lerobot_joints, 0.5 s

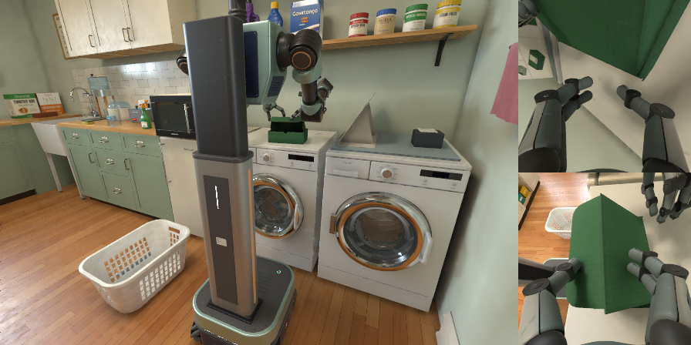R joints 41 -3 73 46 -111 18, 583 -49 1002, -10 70 -71, 99 7 -7, 69, tips 0 -44 146, 12 42 147, -12 42 147. L joints 44 -4 65 29 -89 -69, 688 74 969, 27 -54 -80, -15 79 -59, 34, tips 0 26 146, 12 -25 146, -12 -25 147. Torso joints 745. Base. Camera -800 -468 1195, 85 40 -35, 42 -91 -3
{"right_j1.pos": 40.7, "right_j2.pos": -3.1, "right_j3.pos": 72.6, "right_j4.pos": 46.3, "right_j5.pos": -111.2, "right_j6.pos": 18.0, "right_grip.pos": 54, "right_thumb_x.pos": 0.0, "right_thumb_y.pos": -44.0, "right_thumb_z.pos": 145.8, "right_index_x.pos": 11.5, "right_index_y.pos": 42.0, "right_index_z.pos": 146.6, "right_middle_x.pos": -11.5, "right_middle_y.pos": 41.5, "right_middle_z.pos": 146.9, "left_j1.pos": 43.8, "left_j2.pos": -4.4, "left_j3.pos": 65.0, "left_j4.pos": 28.7, "left_j5.pos": -88.8, "left_j6.pos": -69.0, "left_grip.pos": 27, "left_thumb_x.pos": 0.0, "left_thumb_y.pos": 26.4, "left_thumb_z.pos": 145.5, "left_index_x.pos": 11.5, "left_index_y.pos": -24.5, "left_index_z.pos": 146.3, "left_middle_x.pos": -11.5, "left_middle_y.pos": -25.4, "left_middle_z.pos": 147.0, "t1.pos": 745.3, "forward.pos": 0.0, "left.pos": 0.0, "turn_left.pos": 0.0}

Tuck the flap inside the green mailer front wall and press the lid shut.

{"right_j1.pos": 40.7, "right_j2.pos": -3.1, "right_j3.pos": 72.6, "right_j4.pos": 46.4, "right_j5.pos": -111.2, "right_j6.pos": 17.9, "right_grip.pos": 53, "right_thumb_x.pos": 0.0, "right_thumb_y.pos": -42.2, "right_thumb_z.pos": 145.8, "right_index_x.pos": 11.5, "right_index_y.pos": 42.8, "right_index_z.pos": 146.6, "right_middle_x.pos": -11.5, "right_middle_y.pos": 41.7, "right_middle_z.pos": 146.9, "left_j1.pos": 52.5, "left_j2.pos": -7.3, "left_j3.pos": 50.9, "left_j4.pos": 31.7, "left_j5.pos": -90.0, "left_j6.pos": -76.2, "left_grip.pos": 27, "left_thumb_x.pos": 0.0, "left_thumb_y.pos": 26.4, "left_thumb_z.pos": 145.6, "left_index_x.pos": 11.5, "left_index_y.pos": -25.0, "left_index_z.pos": 146.3, "left_middle_x.pos": -11.5, "left_middle_y.pos": -25.3, "left_middle_z.pos": 147.1, "t1.pos": 745.3, "forward.pos": 0.1, "left.pos": 0.0, "turn_left.pos": 0.0}
